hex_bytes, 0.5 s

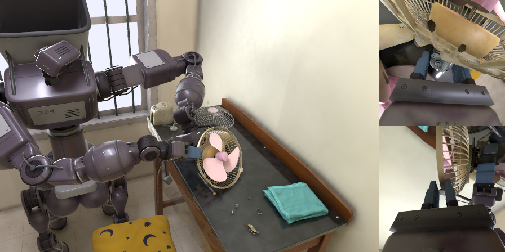R 46 626 826, 91 31 29, -42 66 62, 16. L 80 722 953, 44 82 -37, -52 -10 -85, 51. Camera 1591, 2 53 85, 100 -4 0

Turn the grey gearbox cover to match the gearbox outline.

8037FE7FE8057EE7F8DC07FC7DB723800800800736
